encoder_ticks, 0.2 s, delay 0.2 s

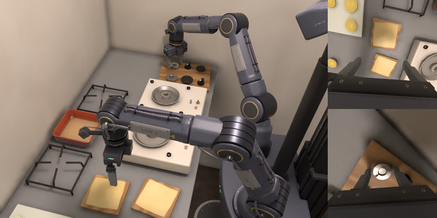R joints 40 32 0 67 -17 69 14, 433 -578 35, 0 0 -100, -77 -64 0, 61. L joints -17 29 -9 69 -16 86 11, 525 201 190, 0 0 -100, 0 -100 0, 110. Torso joints 452. Base. Camera 331 791 1008, 8 -72 -68, -99 -14 3
2505,2408,2051,2815,1860,2828,2212,61,1859,2378,1950,2830,1869,3026,2168,110,452,0,0,2048

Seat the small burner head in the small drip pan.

2507,2409,2051,2818,1859,2824,2207,35,1859,2378,1950,2830,1869,3026,2168,110,452,0,0,2048
